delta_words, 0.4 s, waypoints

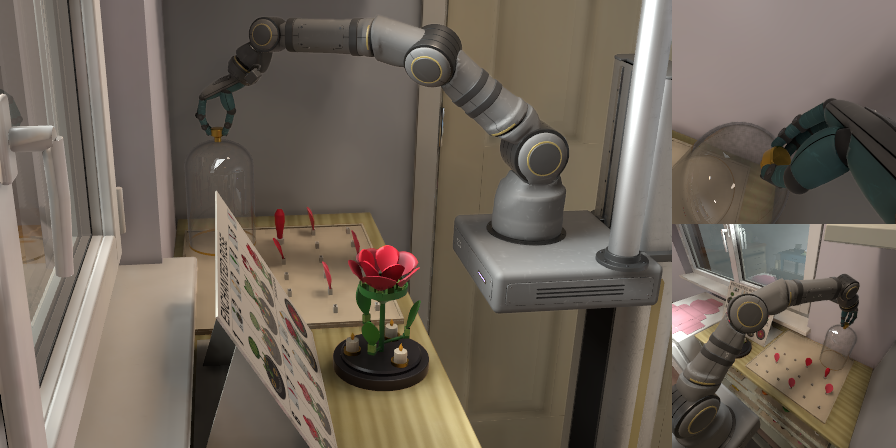R -228 449 1623, -1 100 0, -98 -1 21, 18, tips 13 24 104, 18 54 105, 3 56 105. Base. Camera 711, 0 37 93, 100 -1 0

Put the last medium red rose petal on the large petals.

R left 2 down 7 away 11 tipleft 1 close 15t503523491i499485495m501492497 B500500500
